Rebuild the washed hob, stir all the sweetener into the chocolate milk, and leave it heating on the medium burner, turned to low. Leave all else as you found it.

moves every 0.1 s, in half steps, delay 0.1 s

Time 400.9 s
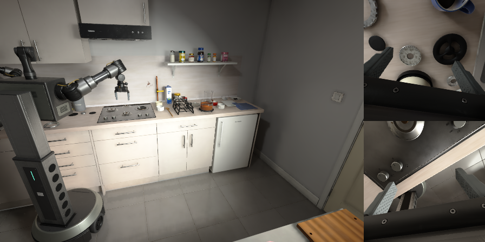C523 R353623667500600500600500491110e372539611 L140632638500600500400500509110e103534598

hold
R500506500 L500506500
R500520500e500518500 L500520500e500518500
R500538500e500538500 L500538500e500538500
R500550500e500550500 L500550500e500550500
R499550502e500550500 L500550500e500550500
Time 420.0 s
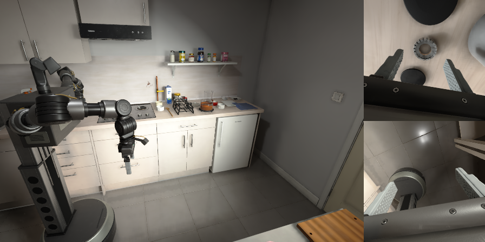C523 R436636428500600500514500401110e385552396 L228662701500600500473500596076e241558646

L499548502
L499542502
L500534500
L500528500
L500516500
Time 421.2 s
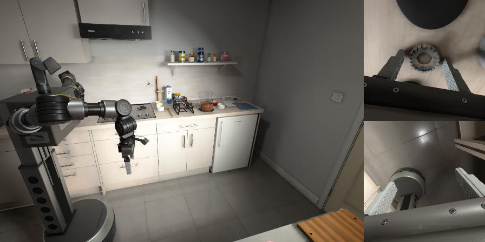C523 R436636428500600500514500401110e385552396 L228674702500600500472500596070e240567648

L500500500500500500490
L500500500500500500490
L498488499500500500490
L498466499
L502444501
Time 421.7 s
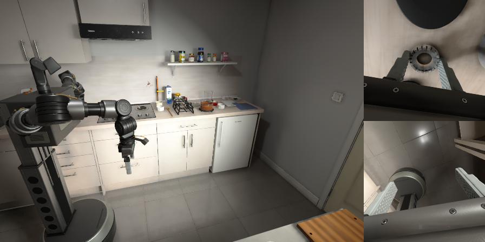C523 R436636428500600500514500401110e385552396 L228674702500600500472500596053e241566648

L511428506500502500500
L534434521500508500500
L567446548500516500500
L592466570498520499500
L606478583498524499500
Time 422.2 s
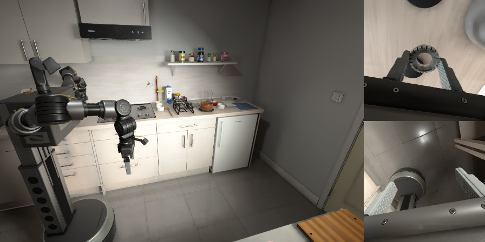C523 R436636427500600500514500401110e385552396 L236658708500600501479499598053e245557648

L609484585500526500500
L610484583502526501500
L602486575503522500500
L582492560501518498500
L567494551501516498500
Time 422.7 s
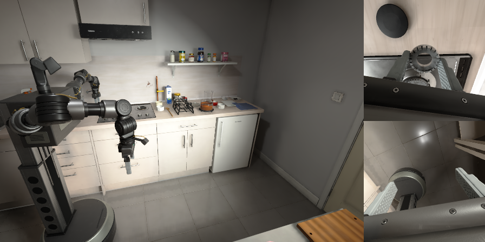C523 R436636428500600500514500401110e385552396 L262654728499600500499500600053e269565660

L558494546501514498500
L555494544501512498500
L549496537500512500500
L532498524
hold
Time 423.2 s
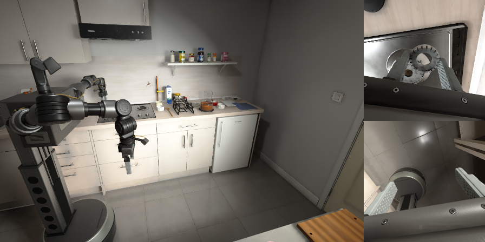C523 R436636428500600500514500401110e385552396 L275653738500600500511500599053e283576664

hold
hold
hold
hold
hold
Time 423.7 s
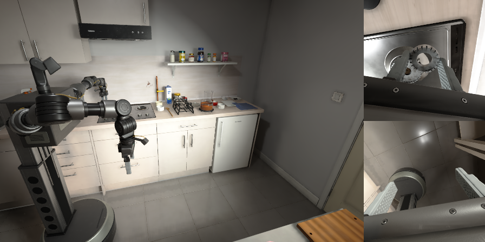C523 R436636428500600500514500401110e385552396 L276653739500600500511500599053e284578665

B507500506
B520500517
L503500500 B536501531
R511506506 L508502503 B549502543
L508504503 B557503549
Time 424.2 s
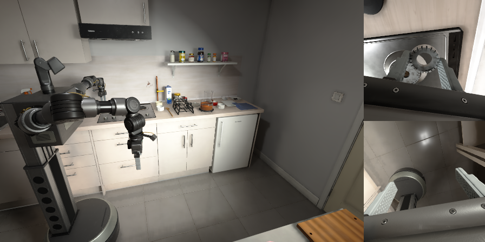C523 R449635438501600500520500402110e397552402 L271653739500600501505499600053e285578666

B560503551
R499498502 B560503550
B553502544
B543502536
L498498499 B529501524
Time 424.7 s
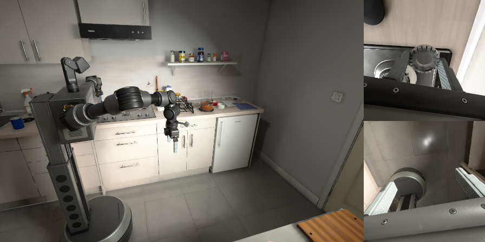C523 R488636476500600500537500407110e442552431 L260653741500600500488500599053e285578670

R494496495 L497498498 B514500511
R492494491 L497498498 B510500498
B519500490
B535500484
B548499478
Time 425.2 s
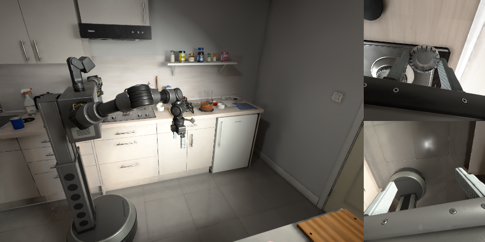C523 R495634481501600500538500408110e455552439 L264653743501600501486499599053e290578673

L520502507 B558499474
R509506502 B561499473
R498500496 L500496497 B559499474
B552499476
B541499481
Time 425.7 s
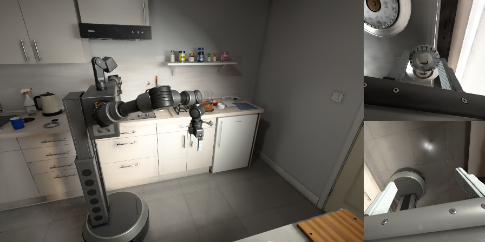C523 R522636477500600500530500404110e474552438 L315653759499600500495500600053e330578686

R497498500 L494500498 B528500488
hold
hold
hold
R492494497
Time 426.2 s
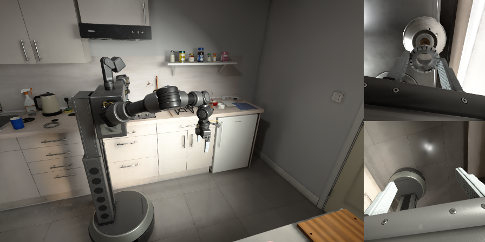C523 R529636475500600500527500404110e483552437 L331653763500600500498500600053e349578690

L503498500
hold
hold
hold
hold
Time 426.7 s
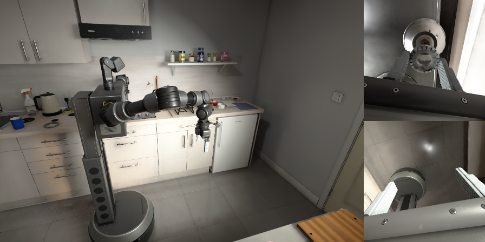C523 R529636475500600500527500404110e482552437 L331653763500600500498500600053e348578690

L496506499
L496514499
L497522500
L497524500
L498518499
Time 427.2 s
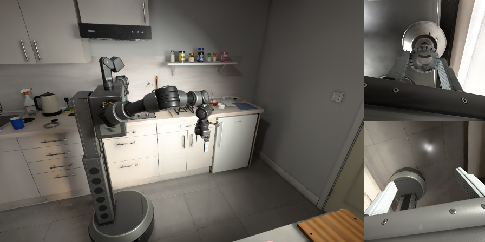C523 R529636475500600500527500404110e482552437 L330656763500600500498500600053e348580690

hold
hold
hold
hold
L499516502
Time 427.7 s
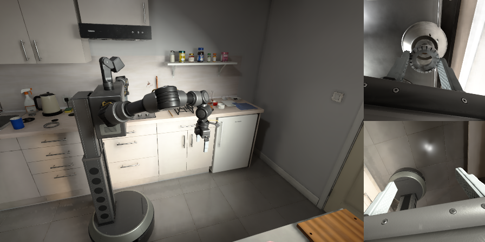C523 R529636475500600500527500404110e482552437 L329658762500600500498500600053e347581690

L500534503
L500546503
L502542504
L502532501
L500524500501500498500
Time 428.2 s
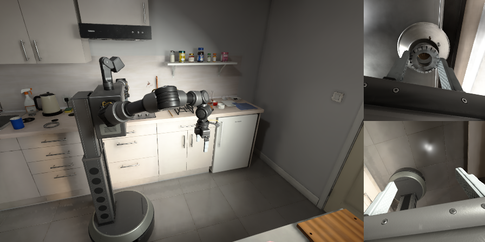C523 R529636475500600500527500404110e482552437 L330666763499600500498500600053e347587690

L500516500
L498514499
hold
L500504500
hold
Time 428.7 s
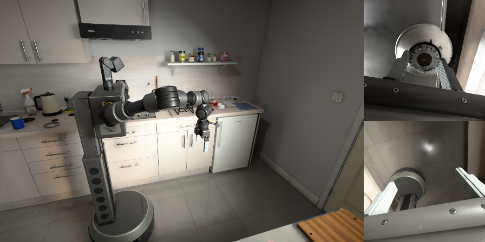C523 R529636475500600500527500404110e482552437 L330669763500600501498499600053e345591690

hold
hold
L500500500500500500514
hold
hold
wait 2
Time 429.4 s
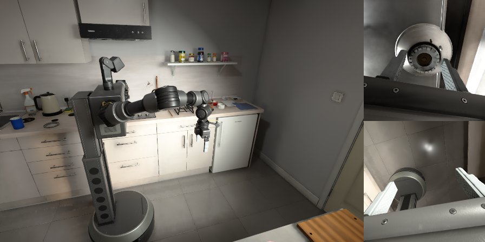C523 R529636475500600500527500404110e482552437 L330669763500600501498499600067e345591690

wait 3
L500494500
L500484500e505488504
Re500496500 L500474500e508480503
Re499498502 L501470498e509476502
L501472498e506480502
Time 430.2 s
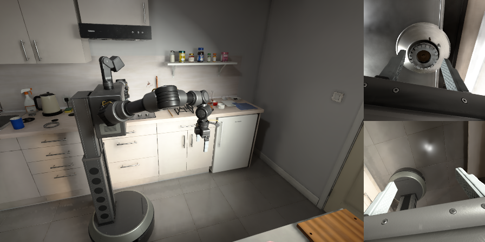C523 R529636475500600500527500404110e483551437 L330666763500600501498499600067e346589690

L504462495500498500522e509470502
L510450487500496500500
L515440476500494500500
L521444469502492501500
L524460458502490501500
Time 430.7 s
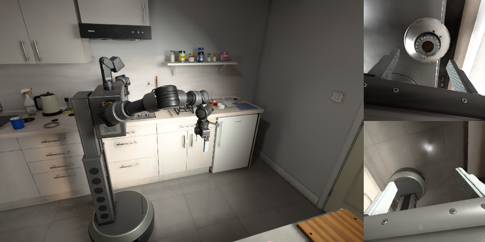C523 R529636475500600500527500404110e482551437 L331657761501600501496499600089e348579690

L529472452500490500500
L529478452500490500500e449438474
L530478450501488498500e443436469
L541478433501484498500e428430456
L554474413504478498500e419440451
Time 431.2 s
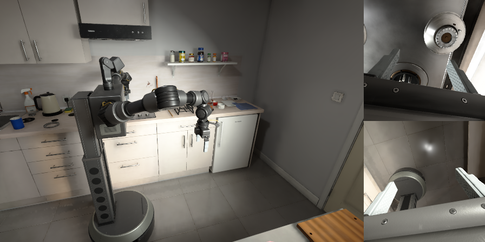C523 R529636475500600500527500404110e482552437 L339649749501600503486497599089e339563685

L565472398504476498500e420450447
L572472389504472495500
L577476385504472495500
L579480386504470495500
L577482385502472494500
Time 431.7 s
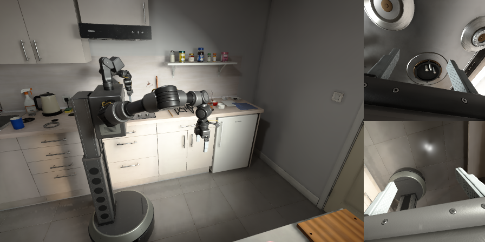C523 R529636475500600500527500404110e482551437 L355643724502600508464493593089e320552673

L577484385502472494500
L568486401502476494500
L552490421501480496500
L533494453500488497500
L516500479498494499500
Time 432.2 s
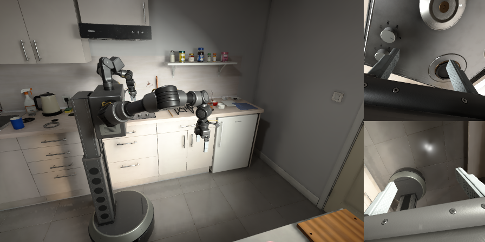C523 R529636475500600500527500404110e482551437 L371639700504599512445492583089e315550669

L506500495498498499500
hold
hold
L500500500
hold
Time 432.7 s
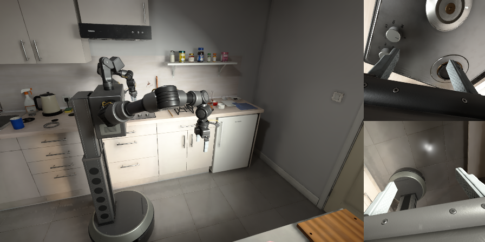C523 R529636475500600500527500404110e482551437 L372639699505599511444493583089e316550669

B499500500
B494500500
B488500501
B482500504
B476500506
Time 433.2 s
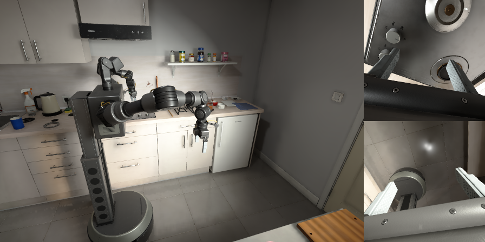C523 R526636473500600500526500404110e480551436 L371640698504599511445493583089e314550669

B469500508
B463499509
B459499509
B454499508
B448499507
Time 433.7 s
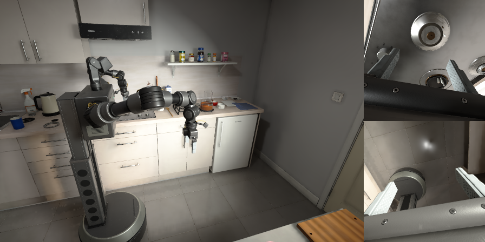C523 R509636472500600500528500404110e466551434 L350639693504599511443493582089e296550663

B443499508
B439499508
B437499508
B432499508
B429499507
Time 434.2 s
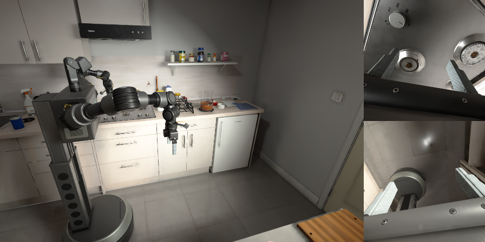C523 R485636468500600500531500405110e440551428 L319639685504599512441493580089e264550653

B427499508
B425499508
B423499508
B423499508
B422499509
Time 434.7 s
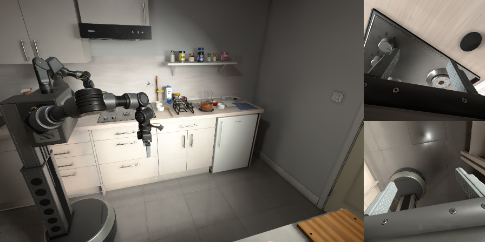C523 R446636460500600500534500406110e406551420 L274639672504599512438493578089e224550639

B424499508
B423499508
B425499508
B426499507
B429499507
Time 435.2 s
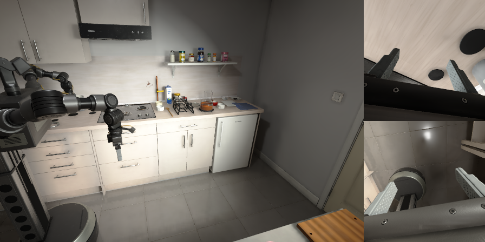C523 R410636451500600500537500407110e372551410 L230639657503599512436493576089e182550623

B431499507
B433499507
B437500506
B442500506
B445500506
